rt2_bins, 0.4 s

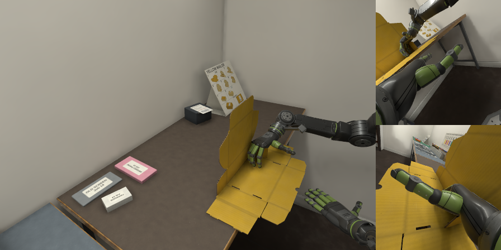R 494 -153 810, 0 40 -92, 60 73 32, 38, tips 123 21 43, 21 66 126, 4 81 125, -13 81 121, -34 57 109. L 241 -51 716, 19 -39 -90, -61 67 -42, 75, tips 109 -59 60, 27 -144 96, 5 -153 102, -17 -145 97, -38 -124 84. Base. Camera 422 644 1396, 41 -79 -46, -90 -44 -4

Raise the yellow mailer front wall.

0 128 128 128 128 128 128 159 128 128 128 127 127 127 128 127 128 128 128 128 127 130 128 158 116 134 130 129 128 57 128 128 128 128 128 128 128 128 128 128 128 128 128 128 128 128 128 128
